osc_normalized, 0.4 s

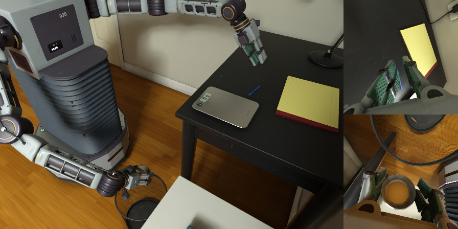R 638 -139 419, 1 74 -67, -99 -6 -8, 77. L 905 375 861, 62 9 -78, 79 -8 61, 20. Camera 1074 -563 1335, -40 62 -67, 84 55 1

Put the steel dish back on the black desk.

[-0.033, 0.256, 0.362, -0.189, -0.321, 0.231, -0.21, 0.000, 0.000, 0.000, 0.000, 0.000, 0.000, 0.64]
